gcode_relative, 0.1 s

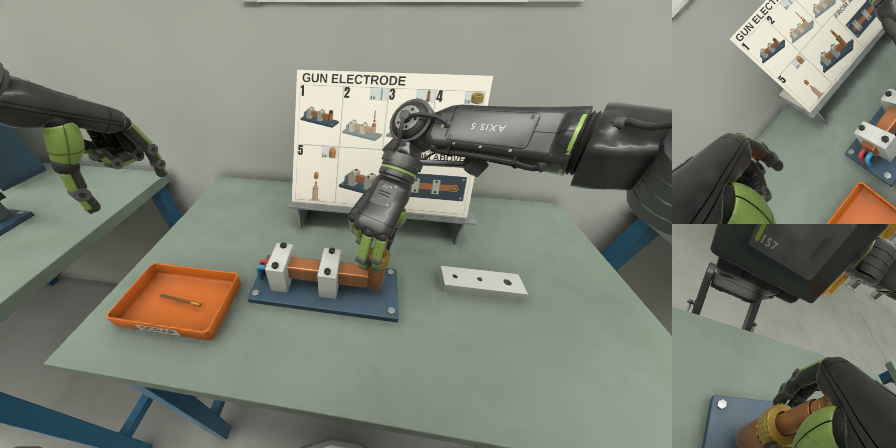R 415 -18 968, -1 0 -100, -89 45 0, 33, tips 15 23 124, 24 71 125, 6 71 125, -10 43 56, -22 42 51. L 354 341 1122, 0 0 -100, -95 30 0, 54, tips 15 1 124, 15 -94 126, 6 -43 74, -10 -41 66, -22 -39 59. Base. Head 9 41. Camera 105 14 1309, 74 11 -66, 15 -99 0

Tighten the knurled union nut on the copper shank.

T1 G91 G1 X-0.2 Y-0.5 Z0.3 A0.1 B0.2 C5.0 S38.2
T1 M100 (thumb) 0.0 -1.9 0.3
T1 M100 (index) 0.2 2.2 0.1
T1 M100 (middle) 0.0 2.1 0.3
T2 G91 G1 X0.0 Y0.0 Z0.0 A0.0 B0.0 C0.0 S54.1
